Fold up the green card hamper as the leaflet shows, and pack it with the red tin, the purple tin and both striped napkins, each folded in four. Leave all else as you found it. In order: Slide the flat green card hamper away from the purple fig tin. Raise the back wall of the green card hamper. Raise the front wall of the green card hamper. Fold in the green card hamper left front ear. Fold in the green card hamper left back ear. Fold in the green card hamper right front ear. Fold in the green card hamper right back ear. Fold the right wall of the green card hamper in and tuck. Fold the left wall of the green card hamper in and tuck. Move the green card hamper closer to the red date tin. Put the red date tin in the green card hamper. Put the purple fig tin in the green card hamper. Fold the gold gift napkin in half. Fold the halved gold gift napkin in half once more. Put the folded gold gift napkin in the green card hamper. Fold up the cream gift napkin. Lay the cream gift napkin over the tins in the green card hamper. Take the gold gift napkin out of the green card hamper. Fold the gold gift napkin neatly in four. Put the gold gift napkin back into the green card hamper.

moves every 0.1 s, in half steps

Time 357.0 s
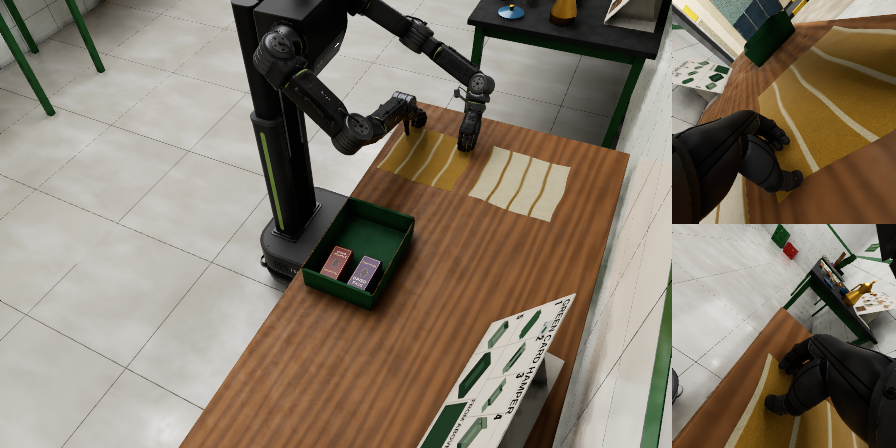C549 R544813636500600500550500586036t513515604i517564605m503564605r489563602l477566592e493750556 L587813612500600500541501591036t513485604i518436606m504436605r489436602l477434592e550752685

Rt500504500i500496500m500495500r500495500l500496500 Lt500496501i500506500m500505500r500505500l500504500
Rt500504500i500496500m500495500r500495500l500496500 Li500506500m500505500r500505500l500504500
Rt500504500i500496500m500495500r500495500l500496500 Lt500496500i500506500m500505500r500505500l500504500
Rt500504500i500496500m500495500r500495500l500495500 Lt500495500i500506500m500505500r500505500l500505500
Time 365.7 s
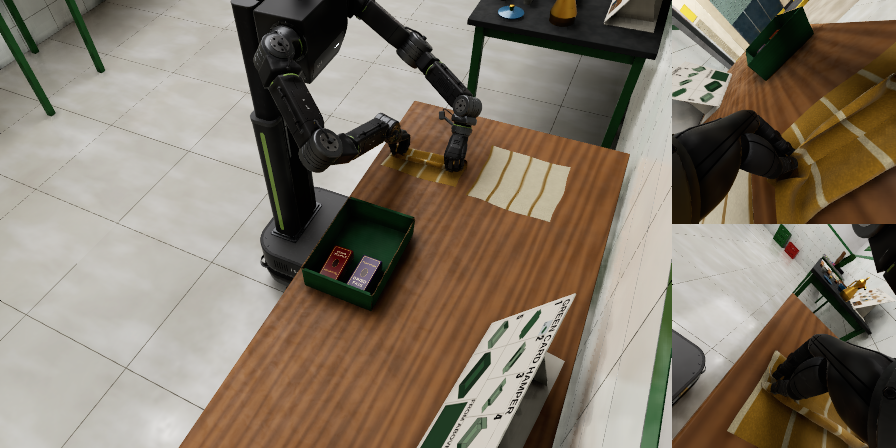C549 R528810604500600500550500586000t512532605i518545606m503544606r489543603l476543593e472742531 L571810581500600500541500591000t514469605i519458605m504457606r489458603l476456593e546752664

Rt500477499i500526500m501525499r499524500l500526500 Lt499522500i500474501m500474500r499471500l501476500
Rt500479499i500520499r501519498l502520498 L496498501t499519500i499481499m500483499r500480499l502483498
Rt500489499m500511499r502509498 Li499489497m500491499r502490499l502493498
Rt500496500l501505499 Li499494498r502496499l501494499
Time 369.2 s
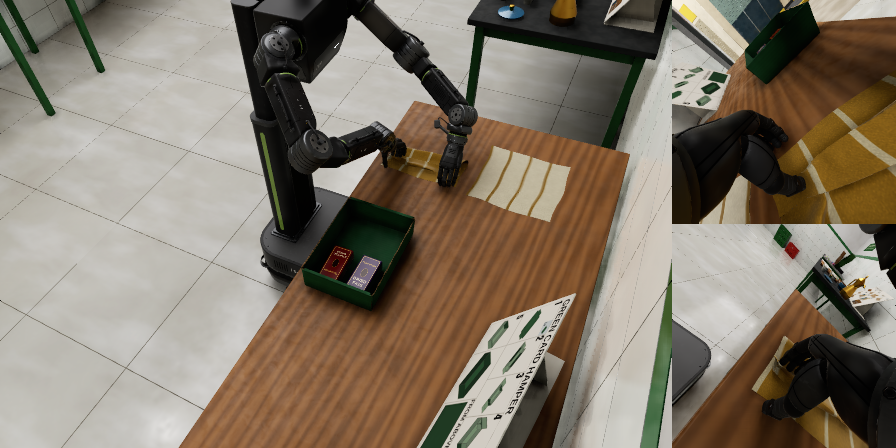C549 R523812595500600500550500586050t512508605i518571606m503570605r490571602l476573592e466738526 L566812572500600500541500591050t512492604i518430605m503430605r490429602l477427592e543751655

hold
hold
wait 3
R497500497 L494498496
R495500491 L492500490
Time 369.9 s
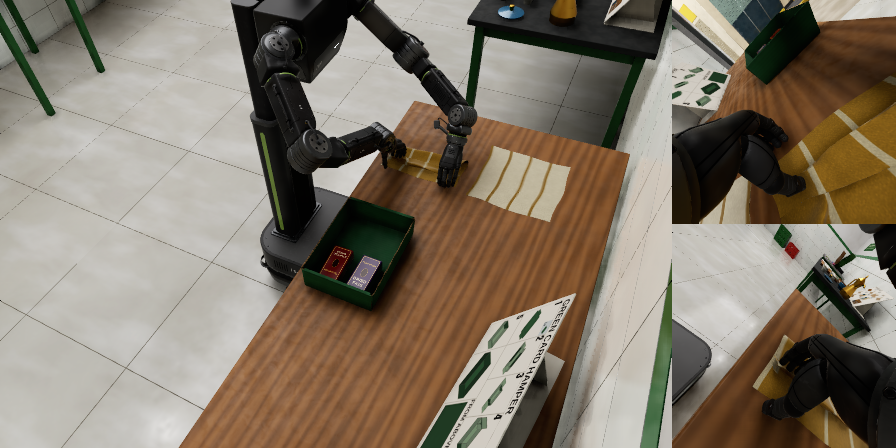C549 R523812595500600500550500586050t512508605i518571606m503570605r490571602l476573592e466738526 L566812571500600500541500591050t512492604i518430605m503430605r490429602l477427592e543751655

R492500486 L490500485
R492498484 L489500483
R492498484 L489498483
R492498486 L490498485
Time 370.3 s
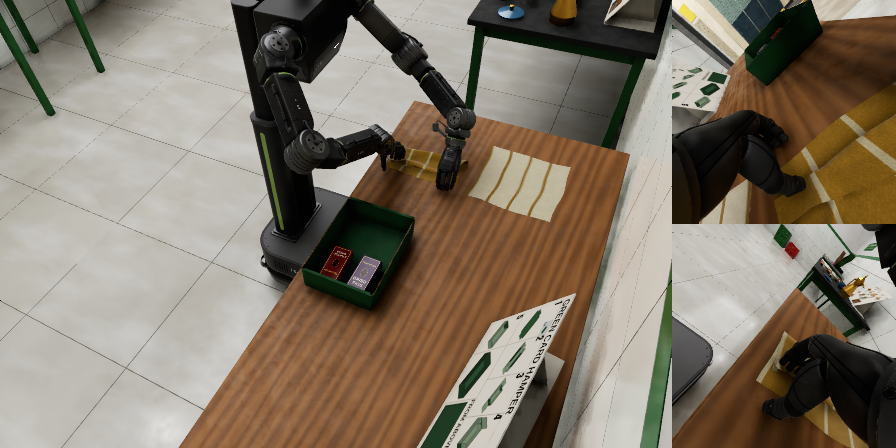C549 R522812592500600500550500586050t512508605i518571606m503570605r490571602l476573592e464737525 L564812568500600500541500591050t512492604i518430605m503430605r490429602l477427592e542750652

R492498486 L488498485
R492498486 L488498485e501486480
R492500486 L488498485
R492500486 L490498485
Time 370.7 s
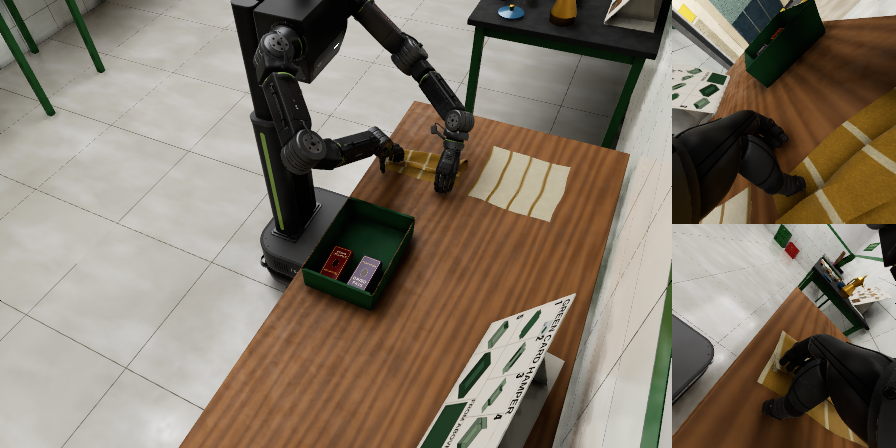C549 R521812589500600500550500586050t512508605i518571606m503570605r490571602l476573592e462736524 L563812565500600500541500591050t512492604i518430605m503430605r490429602l477427592e541749649

R492500486
R492498486500500500500
hold
R497498497
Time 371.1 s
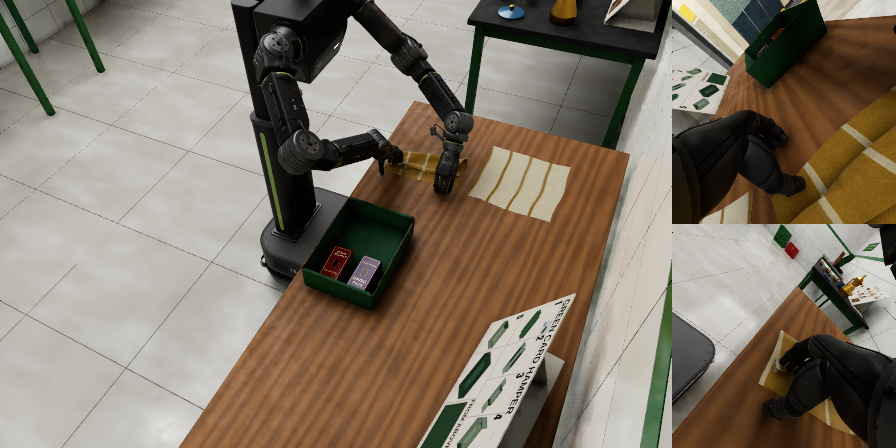C549 R520812587500600500550500586050t512508605i518571606m503570605r490571602l476573592e460735523 L562812564500600500541500591050t512492604i518430605m503430605r490429602l477427592e541748647

hold
hold
hold
R499490503t500504500i500496500m500495500r500495500l500495500 L499486503t500495500i500505500m500505500r500505500l500506500
R499478503 L500474506
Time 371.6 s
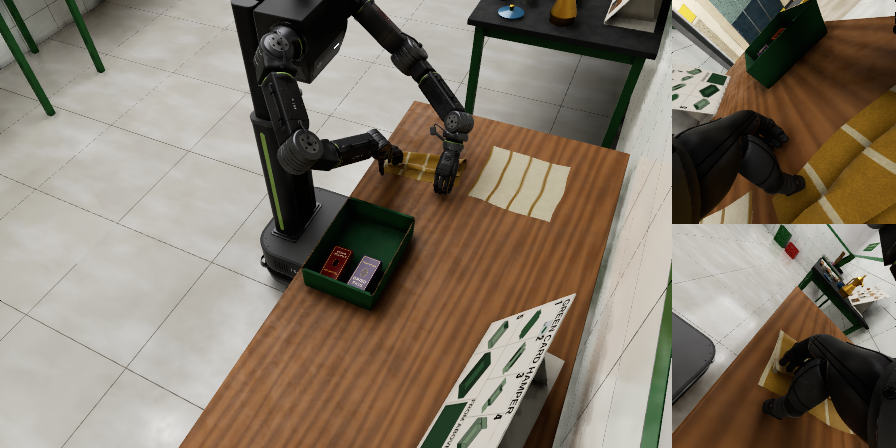C549 R520811587500600500550500586046t512510605i518569606m503568606r490568602l477569592e460735523 L562811564500600500541500591045t512490605i518432605m503432606r490432602l477431592e541748648

R501468508t500504500i500496500m500495500r500495500 L504462516t500495500i500505500m500505500r500505500
R506462517t500500499i499500500m500499500r500496500l500497500 L511458530i500501500m500501500
R513464529500498500500t500505499i499497499m500498499r500495500l500495500e525488503 L519460544501498502500t501492499i500504499m500502499
R518468542t500502500i500498500m500499500r500500499l500499500 L525468555t500499500i500501500m500501500
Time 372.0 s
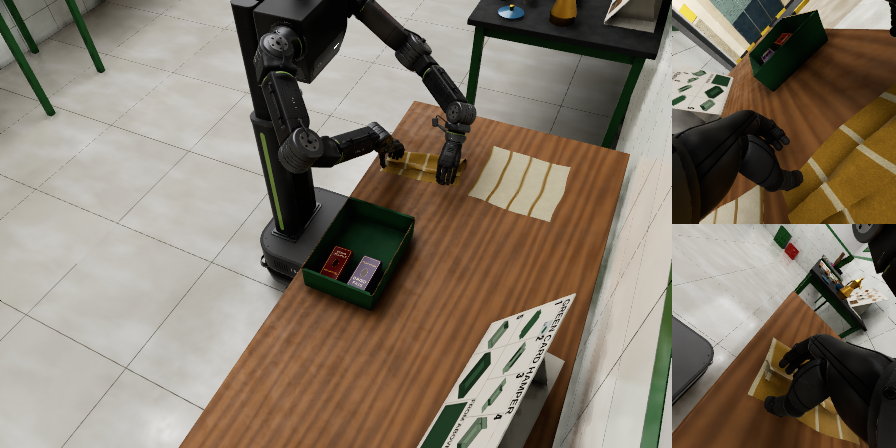C549 R521806589500600500550500587039t512513604i517565605m503565605r490563602l477564592e461733522 L565805568500600500540500592035t513484604i517437605m503435605r490435602l477433592e545748654

R524476551500496500500t500503500i500498500m500498500r500497500l500497500 L530476561501496502500e530498561
R526484556500496500500t501506500i500496500m500497500r500496500l500496500 L531484565500496500500
R526490556500494500500t500500501i500499500m500501500r500502500l500502500 L534492566500496500500t500501500
R525496555t500499500m500501500 L532498567500496500500
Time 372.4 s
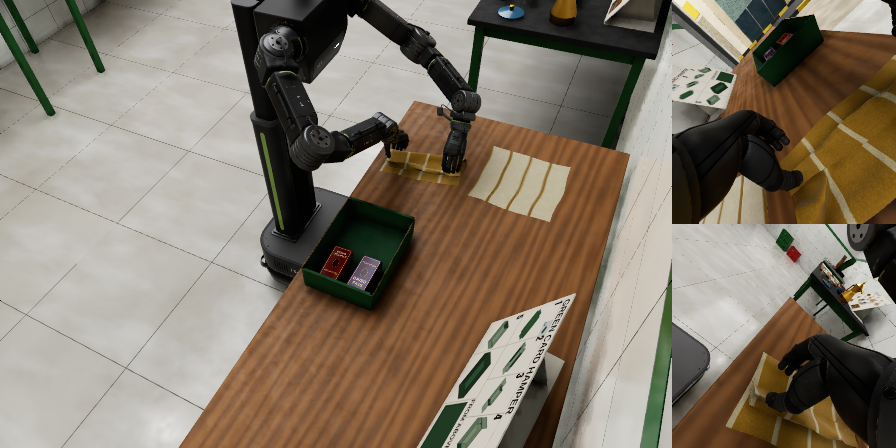C549 R526803597500600500548500588035t513516605i517563605m503564605r490562602l477564592e468734525 L570803578500600500538500592037t512486604i517436605m503436606r490435602l477433592e549748664

R524500551500494500500t500497500 L531502563500494500500
R521502548i500501500 L529502558
R518502542500496500500 L526502550500496500500
R516502537499496498500 L521502543501496502500
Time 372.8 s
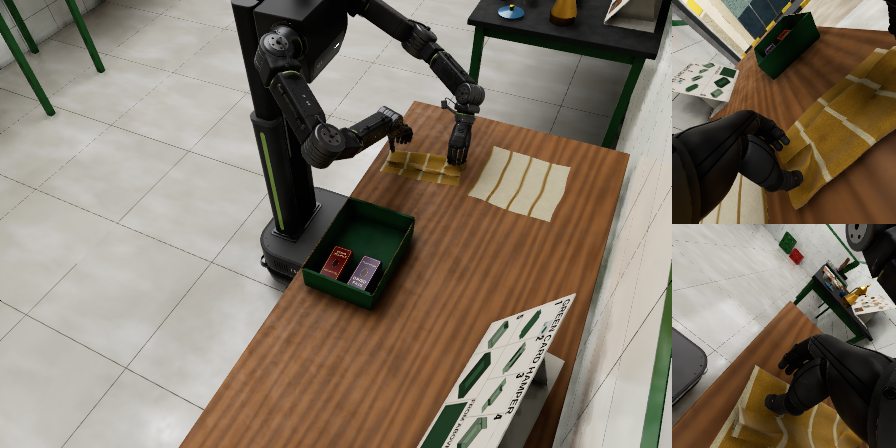C549 R529804605499600500545500589037t513514604i517564605m503564605r490565602l477566592e475736529 L575803587500600500536500593037t512486604i517436605m503436606r490435602l477433592e551749672

R511502530 L516502537
R509502524 L513502529
R506500515500498500500 L507500519500498500500
hold
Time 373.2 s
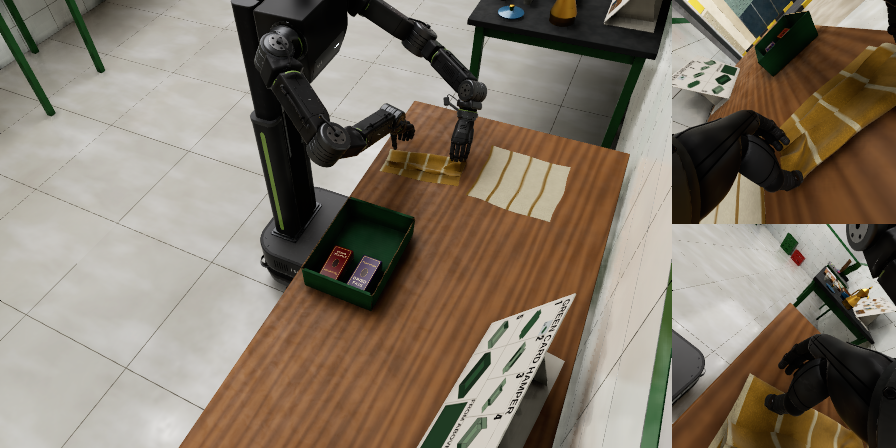C549 R531804608500600500544500590037t513514604i517564605m503564605r490565602l477566592e478738532 L577804591500600500535500594037t512486604i517436605m503436606r490435602l477433592e551749676

L500498504
hold
hold
R496510501 L498508501
R496520500 L498518501
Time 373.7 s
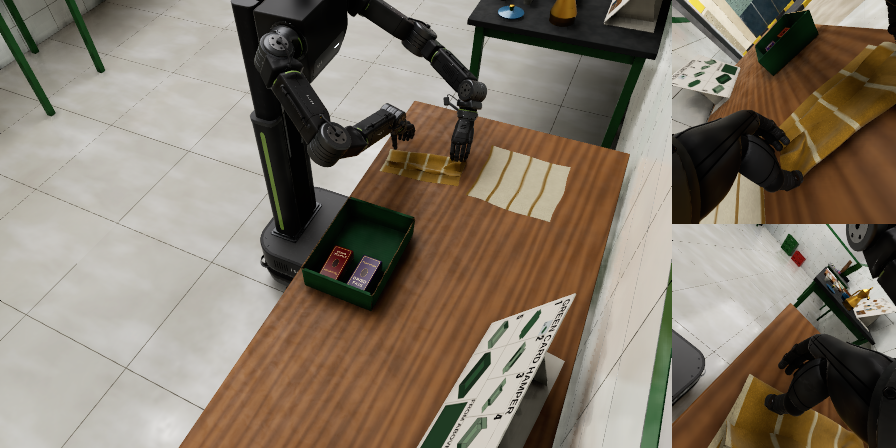C549 R531805608500600500544500590037t513514604i517564605m503564605r490565602l477566592e478738532 L577805591500600500534500594037t512486604i517436605m503436606r490435602l477433592e551749676

R496528500 L498528501
R497532497 L498530501
R497530497 L498530501
R497528499 L498528501
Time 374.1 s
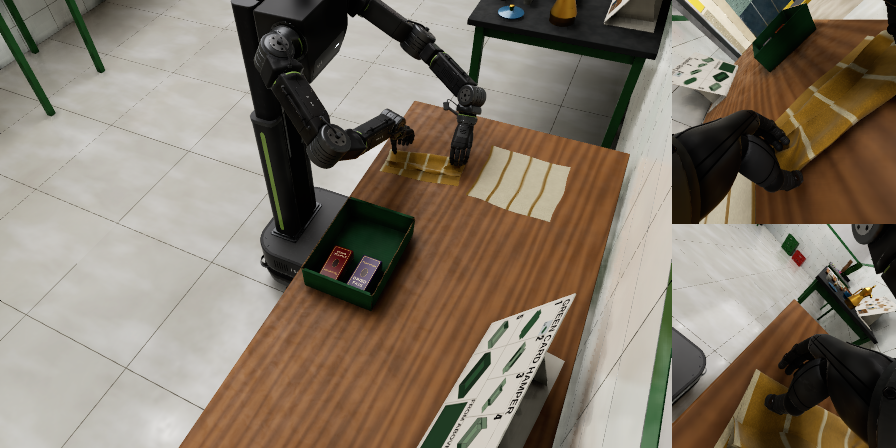C549 R531810608500600500544500590037t513514604i517564605m503564605r490565602l477566592e478740533 L577810591500600500534500594037t512486604i517436605m503436606r490435602l477433592e550751675

R497524499 L498524501
R498518501 L498518501
R498512501
hold
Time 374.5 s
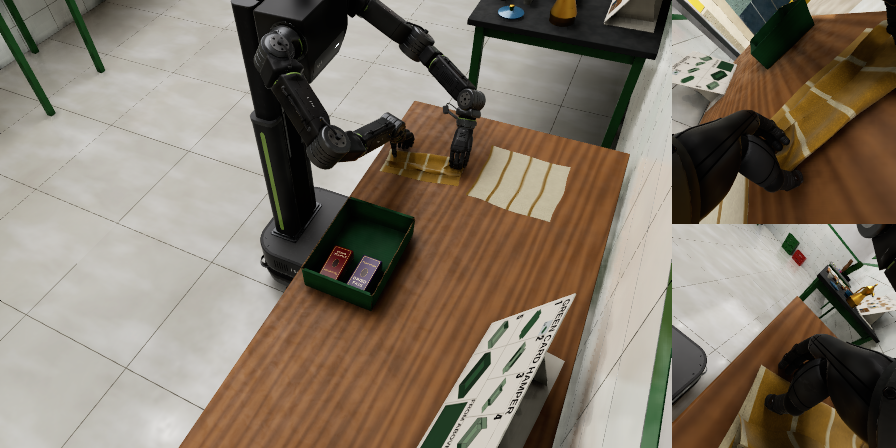C549 R531813608500600500544500590037t513514604i517564605m503564605r490565602l477566592e478741534 L577812591500600500534500594037t512486604i517436605m503436606r490435602l477433592e549752673

hold
L496500501
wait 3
Rt500503500i500497500m500497500r500497500l500498500 Lt500497500i500503500m500503500r500503500l500503500
Rt500505500i500495500m500495500r500495500l500496500 Lt500495500i500505500m500505500r500505500l500506500
Rt500505500i500495500m500495500l500496500 Li500505500m500505500r500505500
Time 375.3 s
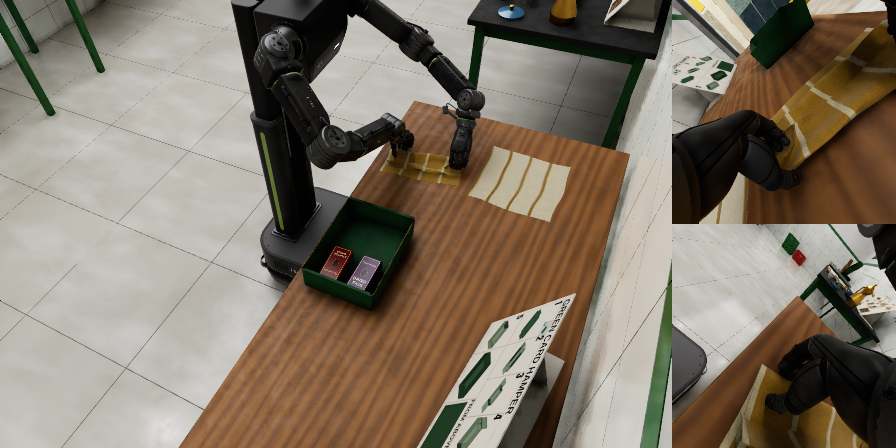C549 R531813608500600500544500590033t513516604i517562605m503562605r490562602l477565592e478742534 L577813591500600500534500594032t513483604i517439605m503438605r490438602l477436592e549752673

Rt500505500i500494500m500495500r500495500l500496500 Lt500496500i500505500m500505500r500506500l500505500
Rt500504500i500494500m500495500r500495500l500495500 Lt500496500i500506500m500505500r500506500l500505500
Rt500504500i500494500m500495500r500495500 Lt500496500i500506500m500505500r500506500l500505500
Rt500504500i500494500m500495500r500495500l500495500 Lt500496500i500506500m500505500r500506500l500505500
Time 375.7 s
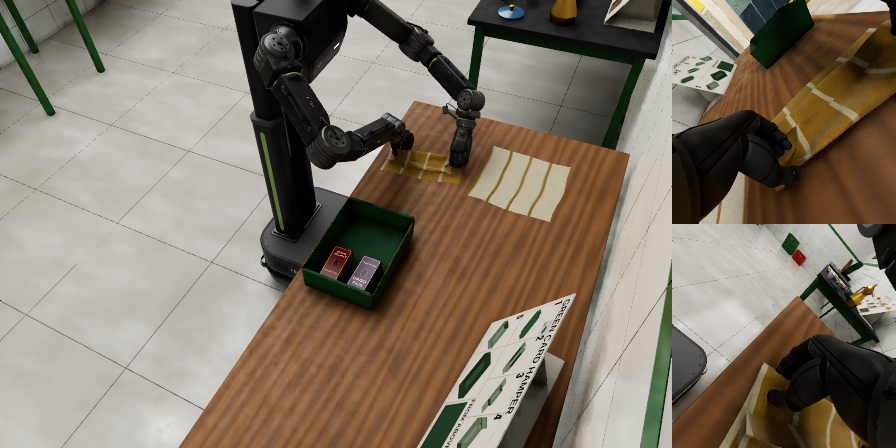C549 R531813608500600500544500590021t513521605i517554606m503555605r490556602l477559592e478742534 L577813591500600500534500594021t513479604i517445606m503445605r490445602l477443592e549752673

Rt500505500i500494500m500495500r500495500l500495500 Lt500496500i500506500m500505500r500506500l500505500
Rt500505500i500494500m500495500r500495500l500494500 Lt500496500i500506500m500505500r500506500l500505500
Rt500505500i500494500m500495500r500495500l500494500 Lt500495500i500507500m500505500r500506500l500505500
Rt500506500i500493500m500495500r500495500l500494500 Lt500494500i500507500m500505500r500506500l500505500
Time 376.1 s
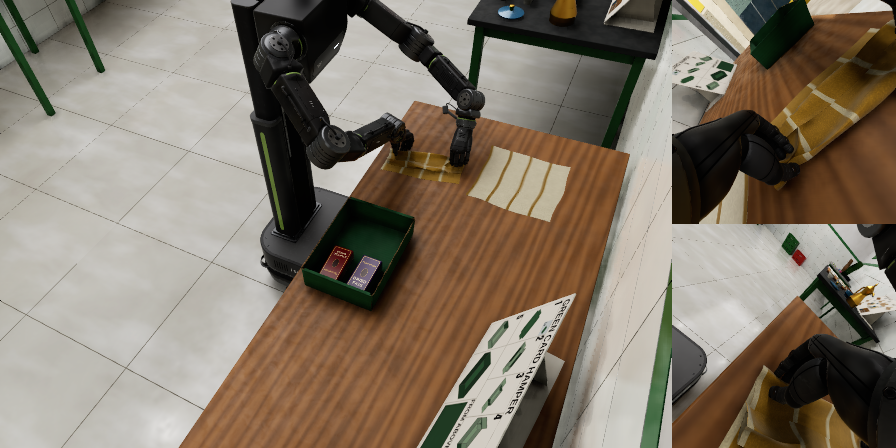C549 R531813608500600500544500590010t513526605i518548606m503549606r490550602l477552592e478742534 L577812591500600500534500594012t513475605i518451606m503451605r489452603l477449592e549752673

Rt500506500i500493499m500494500r500495500l500494500 Lt500494500i500508499m500505500r500506500l500505500
Rt500506500i500492498m500494500r500495500l500494500 Lt500494500i500509498m500505500r500506499l500505500
Rt500507500m500494500r500495500l500494500 Lt499493500i500508498m500506500r500506499l500505500
Rt500507499m500494499r500495500l500494500 Lt499492499m500506499l500505500
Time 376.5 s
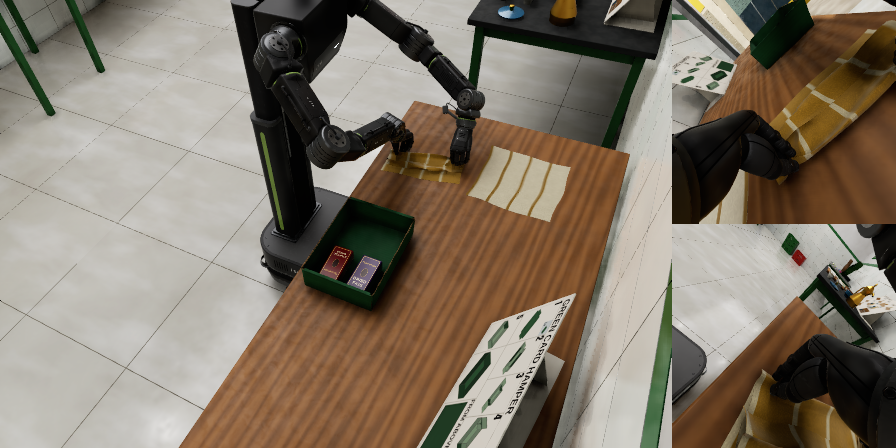C549 R531812608500600500544500590002t512529606i518543606m503543606r489544602l476545592e478742534 L577812591500600500534500594003t513472606i518458606m503456606r489460602l477455592e549752673

Rt501508498m500497499r500494500l500495499 Lt499494498i500503499r500502500l500505500
Rt502514496i499493497m500496498 Lt500488497i499506498
Rt502517494i499491496m501495497 Lt501483495i499508497m501503499
Lt501482494i499509496m501503498
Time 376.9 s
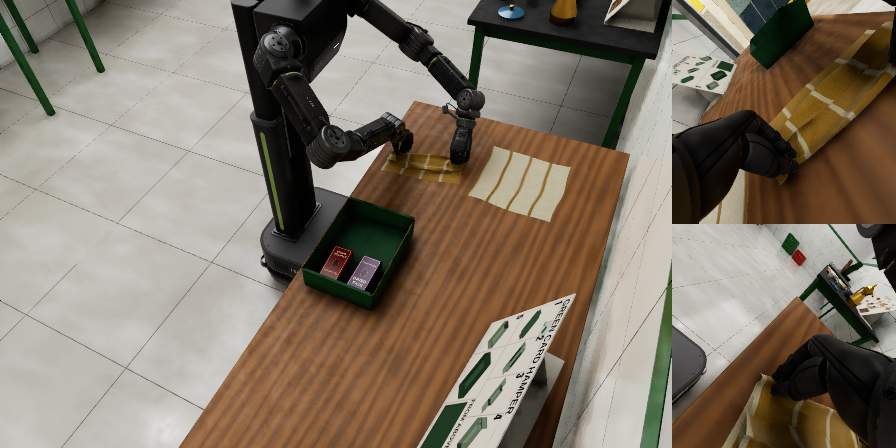C549 R531812608500600500544500590000t511530606i518542605m503541606r489539603l477540591e478741534 L577812591500600500534500594000t513471606i518458605m503459606r489462602l477460592e549752673

hold
hold
Ri498492497
hold
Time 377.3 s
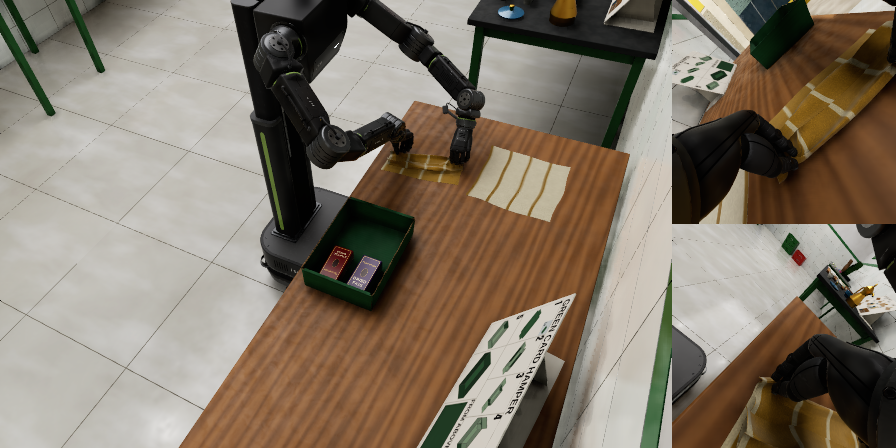C549 R531812608500600500544500590000t511531605i519542605m504541606r489539603l477540591e478741534 L577812591500600500534500594000t513470606i520458605m503459605r489462602l477460592e549752673

hold
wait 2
R497492499 L497490499
R497480499500502500500e502486493 L497476497500502500500
R497464497e499478487 L496460495
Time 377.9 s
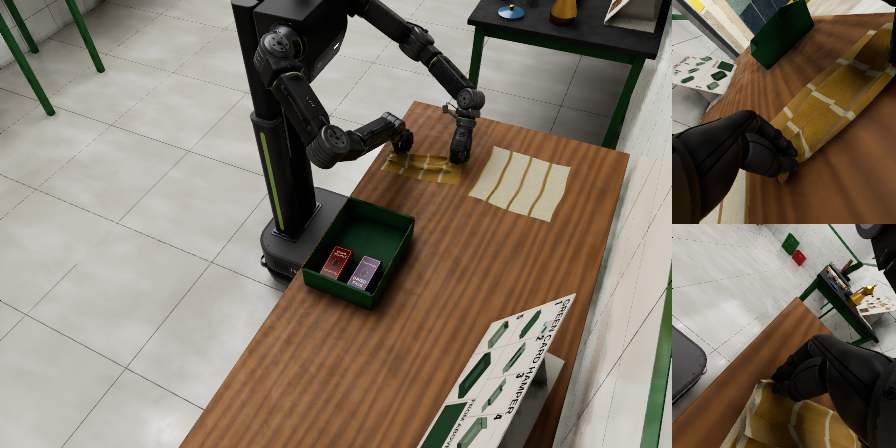C549 R531811608500600500544500590000t511531605i518541605m504542606r489539602l477540591e478741533 L577811591500600500534500594000t513470605i520458605m503458605r489462602l477460592e549752673

R495452498t503515495e499474485 L495448493
R494444496500502500500e495472482 L492440490499504498500
R493440494500502500500e495470481 L491436487
R493438492500504500500 L489436483500504500500
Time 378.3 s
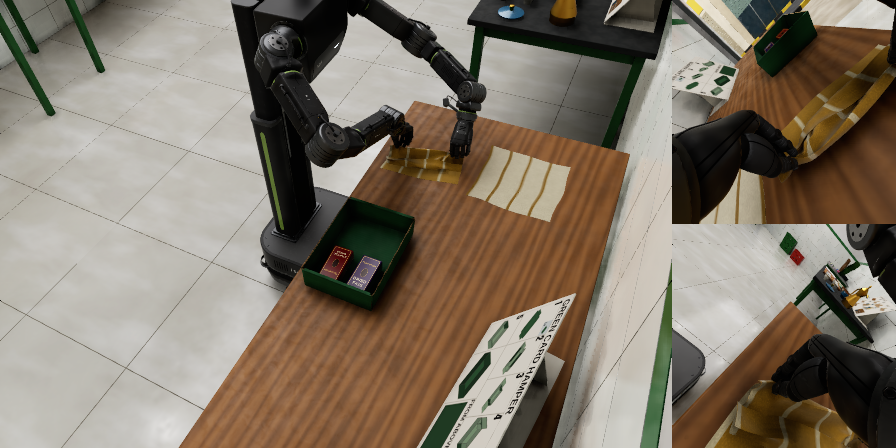C549 R530803607500600500545500589000t511531605i518541605m504542606r489538602l477540591e477737531 L576803589500600500536500593000t513470605i520458605m503458605r489462602l477460592e551749675

R492438490 L490436478500504500500e517472487
R491436488 L487438477
R491438487500502500500 L486436475498504501500
R491438487 L484438476500504500500
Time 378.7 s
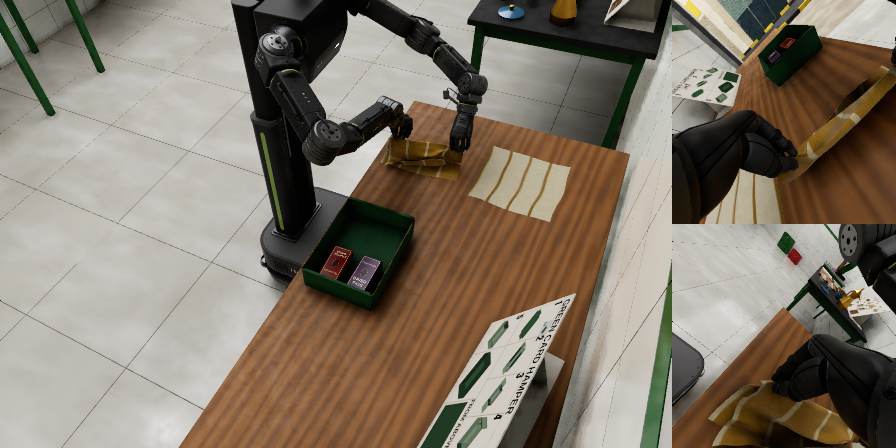C549 R529794605500600500547500589000t511531605i518541605m504542606r489538602l477540591e475732527 L574793586500600500538500593000t513470605i520458605m503458605r489462602l477460592e554745673

R491440487500502500500 L484440474500506500500
R491442487500502500500 L483444472
R491446487 L483448472500506500500
R491452487500502500500 L486452475
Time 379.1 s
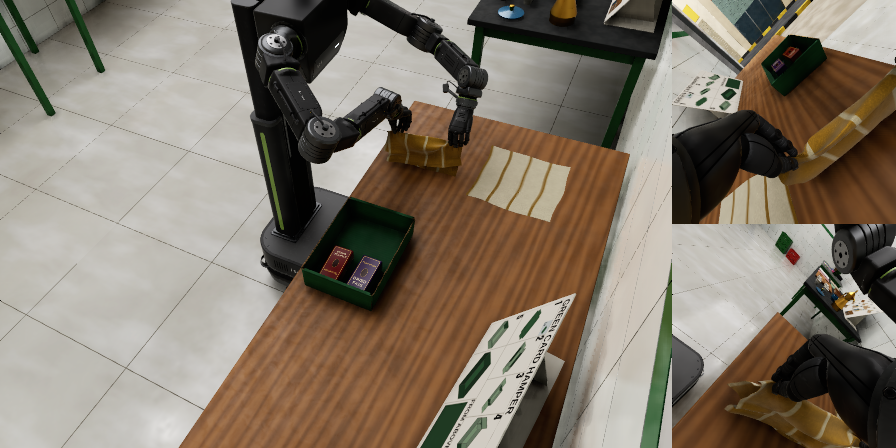C549 R528784602500600500548500588000t511531605i518541605m504542606r489538602l477540591e473727524 L572784581500600500540500592000t513470605i520458605m503458605r489462602l477460592e555742670

R491460488 L488458479498504501500
R492466490 L489466483
R493472494 L491472487
L493482492500502500500
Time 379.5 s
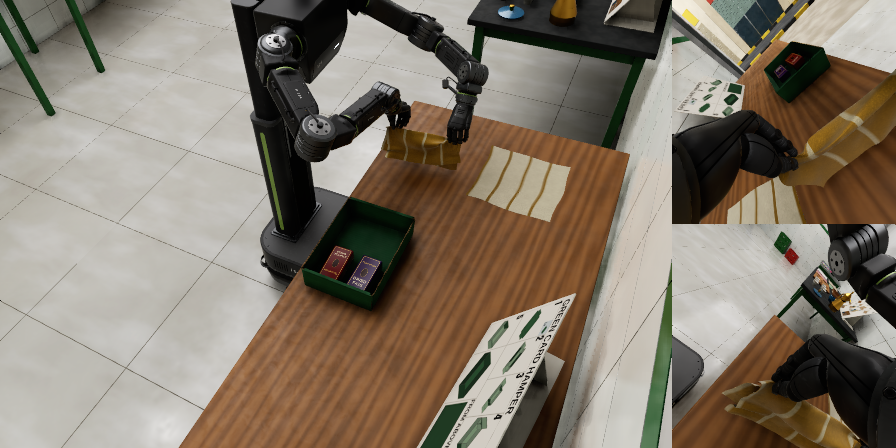C549 R527778600500600500548500588000t511531605i518541605m504542606r489538602l477540591e471724523 L570778578500600499542500591000t514470605i520458605m503458605r489462602l477460592e556739667

R497490499500502500500
hold
hold
hold
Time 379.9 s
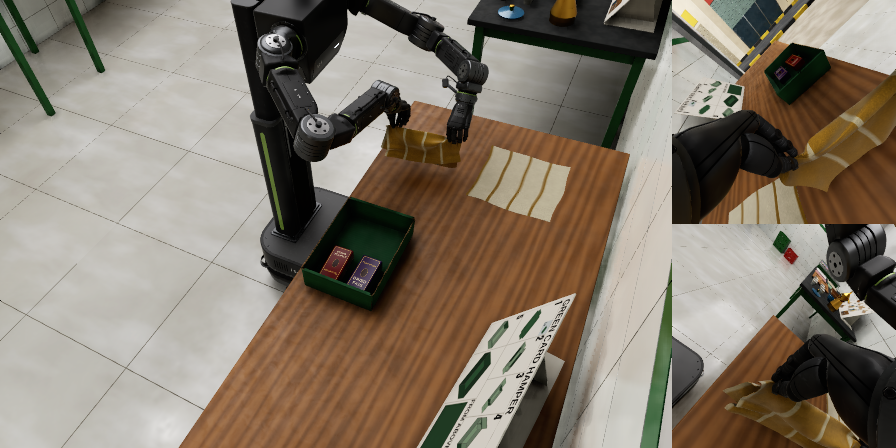C549 R527777600500600500549500587000t511531605i518541605m504542606r489538602l477540591e470723522 L570777577500600500543500590000t513470605i520458605m503458605r489462602l477460592e556739666

hold
hold
hold
hold
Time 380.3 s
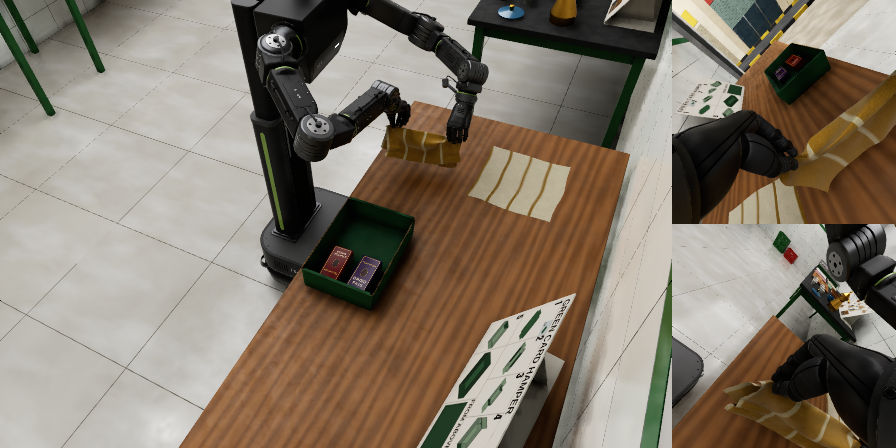C549 R527777600500600500549500587000t511531605i518541605m504542606r489538602l477540591e470723522 L570777577500600500543500590000t513470605i520458605m503458605r489462602l477460592e556739666

hold
hold
R500508504 L499508503
R500520504 L501518502
R503532507 L502530506
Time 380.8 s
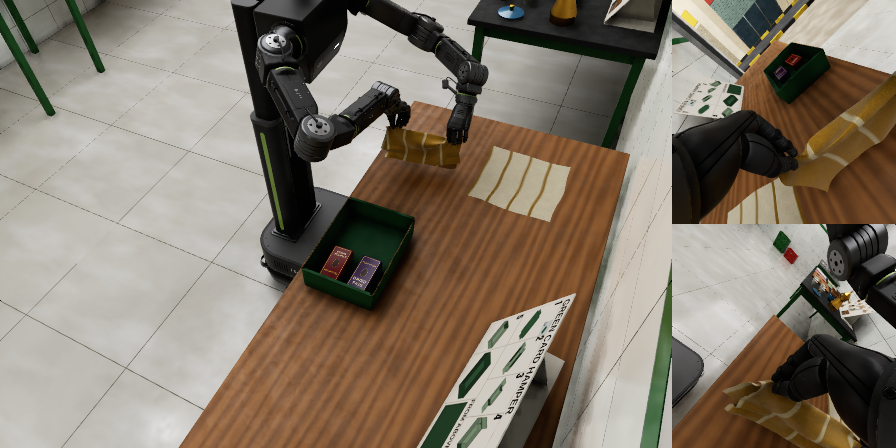C549 R527779600500600500549500587000t511531605i518541605m504542606r489538602l477540591e470724523 L570779577500600500543500590000t514470605i520458605m503458605r489462602l477460592e555739666

R507536512 L504536511
R510534522 L509534522
R513530529 L514530531
R516522537e536514522 L516522537
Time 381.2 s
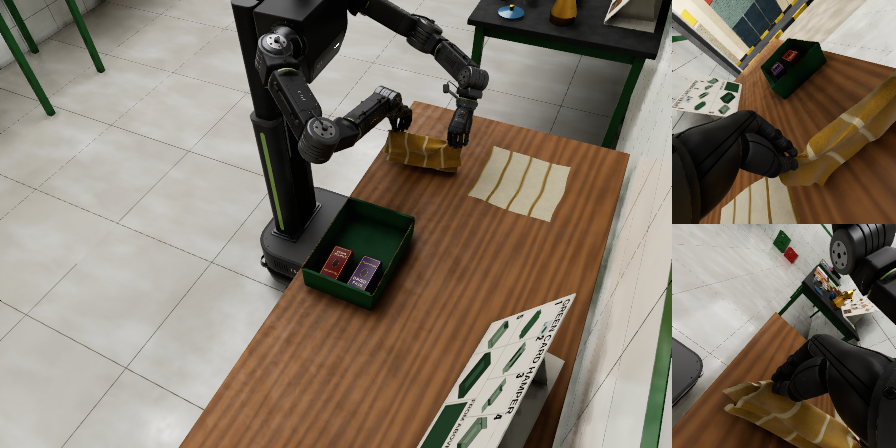C549 R529785603500600500549500587000t511531605i518541605m504542606r489538602l477540591e473727525 L572784580500600500543500590000t513470605i520458605m503458605r489462602l477460592e555741668

R518518540 L518518540
R518516542500500500500 L518516540
R518516540 L518516540
R517520538 L517520538
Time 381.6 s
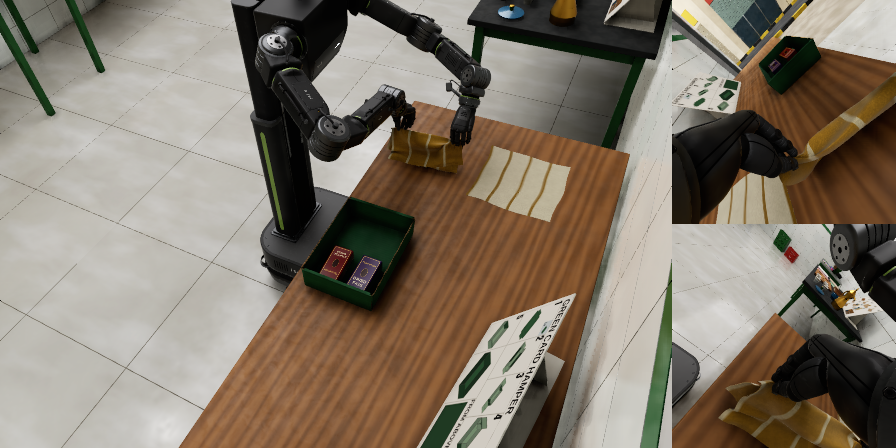C549 R532788609500600500549500587000t511531605i518541605m504542606r489538602l477540591e479730529 L575787586500600499543500590000t513470605i520458605m503458605r489462602l477460592e555743673

R514524537 L516524537
R516526535 L516526537e503502518
R514528535 L516528535
R516528535 L516528535
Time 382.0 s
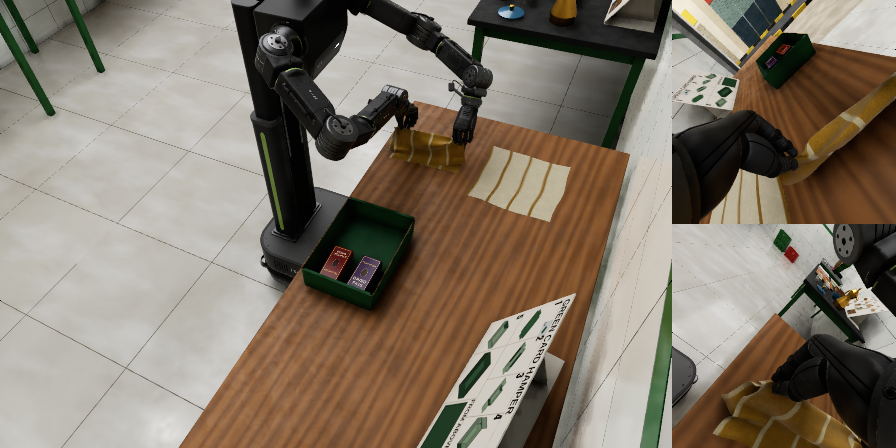C549 R535792615500600500549500587000t511531605i518541605m504542606r489538602l477540591e483733533 L578792592500600500543500591000t513470605i520458605m503458605r489462602l477460592e555744677

R516530535 L516530535
R515532533 L514532531
R511534530 L513532529
R511534528 L511534528
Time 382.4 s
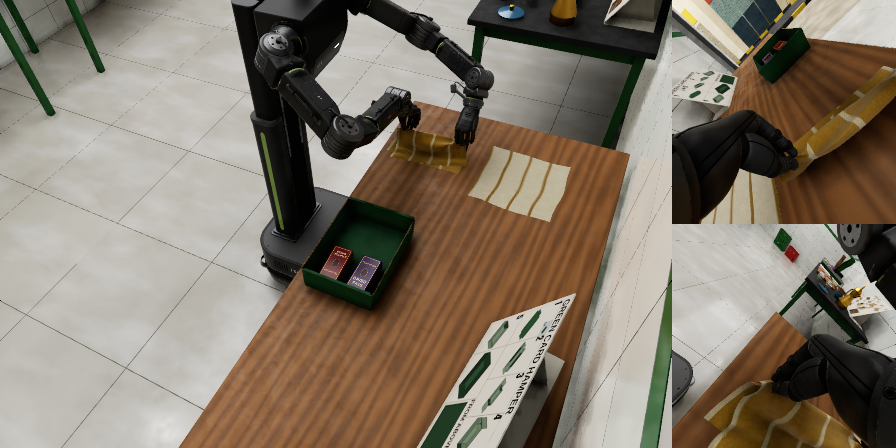C549 R537797620500600500549500587000t511531605i518541605m504542606r489538602l477540591e487737538 L581797597500600499543500590000t514470605i520458605m503458605r489462602l477460592e554746679

R511536528 L511536528
R511536528 L511536528
R512536525 L511536528
R509536524 L510536526
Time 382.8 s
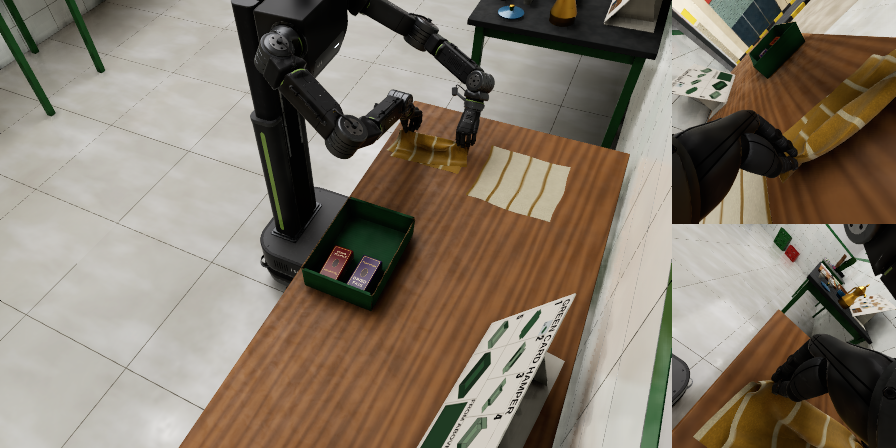C549 R540803624500600500549500587000t511531605i518541605m504542606r489538602l477540591e489741543 L583803601500600500543500590000t513470605i520458605m503458605r489462602l477460592e553747681

R509536522 L509536524
R508534521 L508534521
R506532517 L506530517
R506526515 L503526514
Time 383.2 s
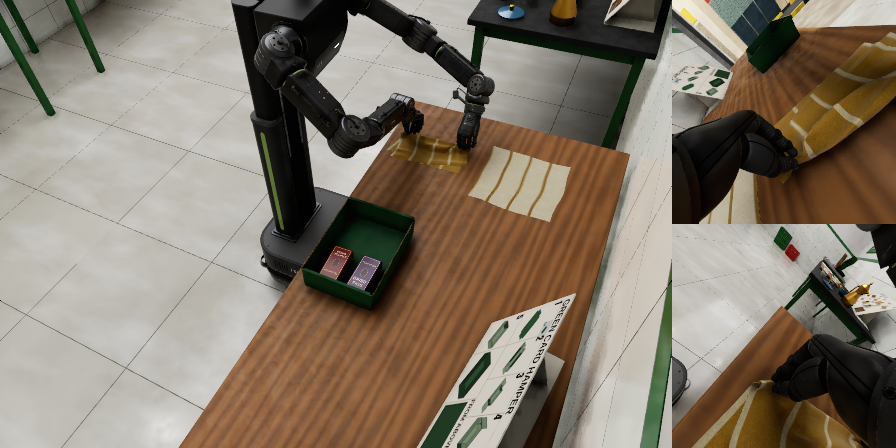C549 R541809627500600500549500587000t511531605i518541605m504542606r489538602l477540591e491744547 L584809604500600500543500590000t513470605i520458605m503458605r489462602l477460592e552749681

R502522512 L502522510
R501514508 L500514506
hold
hold
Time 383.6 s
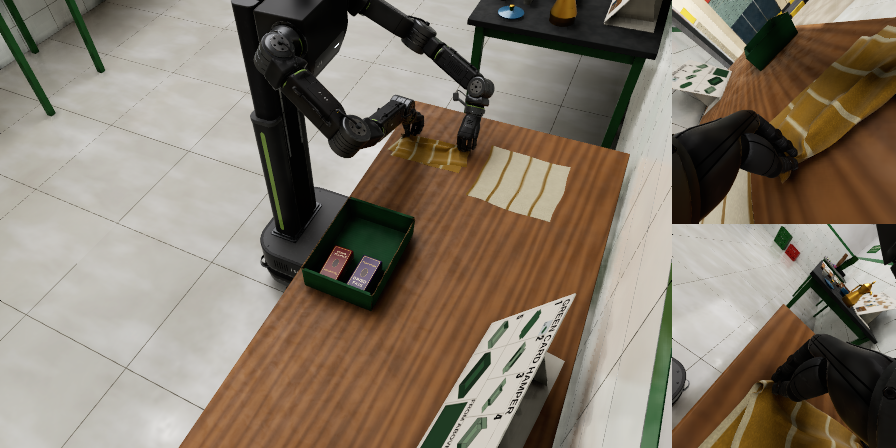C549 R542811629500600500549500587000t511531605i518541605m504542606r489538602l477540591e491746549 L585811605500600500543500590000t513470605i520458605m503458605r489462602l477460592e552750681

hold
hold
L498498501
hold
R497498499
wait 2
R498496501t503512496i499495498m499498498r500502500l499502501 L499496503t500487496i497506498m500502499r500497501l499498501
R499494503t502499499i500508501m499509500r499511501l497511502 L499492503t499500499i498495501m500491501r499487502l497490502
R499492503t502485500i500521501m500518500r499523501l499524501 L500490504t499514499i500481501m500481500r499475501l498477501
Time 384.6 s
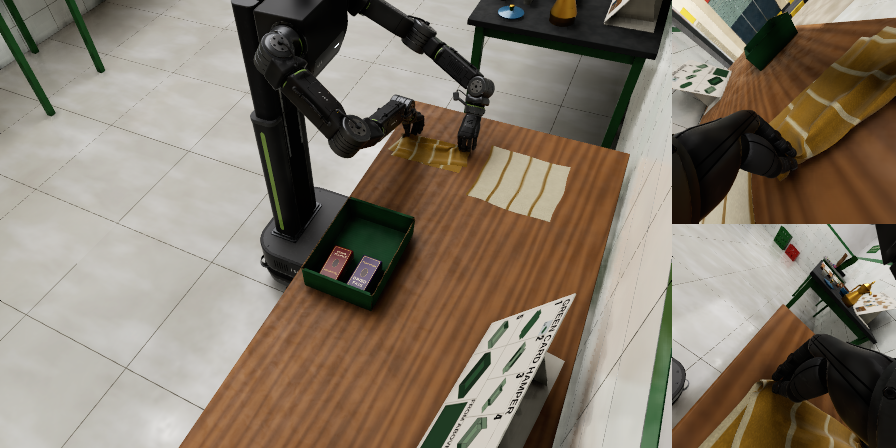C549 R542811629500600500549500587001t512532604i518545606m503546606r489545603l474546593e491746549 L585811606500600500543500590002t513470605i519457606m503453606r489454603l475454593e552750681

R500492504t501479500i500524500m500520500r500527501l501525500 L500490504t500519499i500477500m500479500r500478500l500476500
R500492504t500482500i499519499m500515500r501517499 L500492504t500518499i499480499m500486499r501487499
R500492504m500510499r501509498l502508499 L499492503t500509500m500491500r501492499l501493499
Rl501503499 L499494503i499495499m500495500l501496499
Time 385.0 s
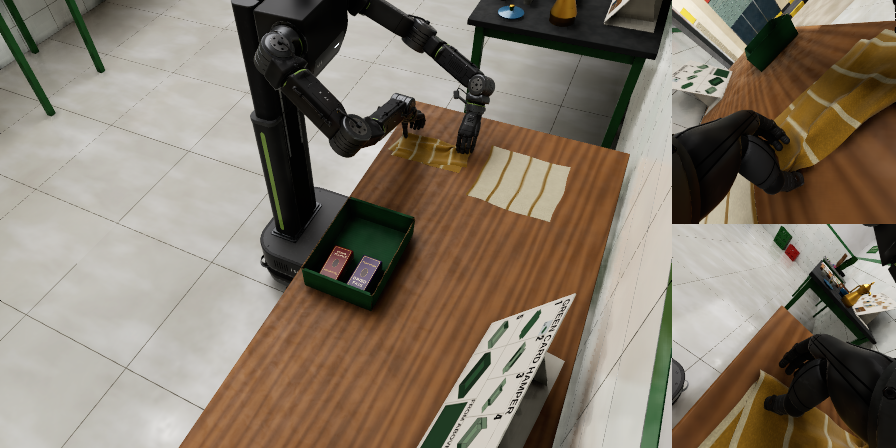C549 R542810629500600500549500587042t512512605i517567605m503566605r489567602l477568592e492746549 L585809606500600500543500590042t512488604i518434606m503434606r489434603l476433593e552750682

R498496501i500501500m500503500 Lm500497500l501497499
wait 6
L496498500
hold
hold
hold
hold
R498492501e504486500 L497490499e502488495
